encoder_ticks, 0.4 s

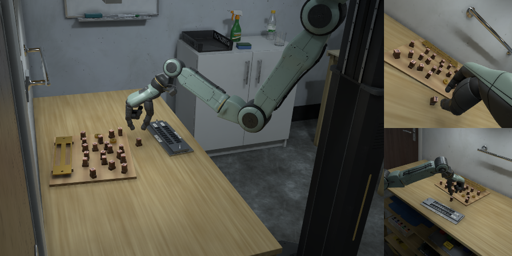R joints 42 19 96 22 -82 -32, 584 -329 79, 6 -1 -100, 99 -11 6, 10, tips 19 36 148, 21 77 150, 8 52 89, -13 49 80. Torso joints 623. Base. Camera 795 1110 774, -26 -86 -43, -96 26 4
2528,2269,3145,2302,1120,1679,10,19,36,148,21,77,150,8,52,89,-13,49,80,623,0,0,2048

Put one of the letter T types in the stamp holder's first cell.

2566,2333,3023,2434,1048,1430,9,20,36,148,20,76,150,8,52,89,-13,49,80,623,0,0,2048
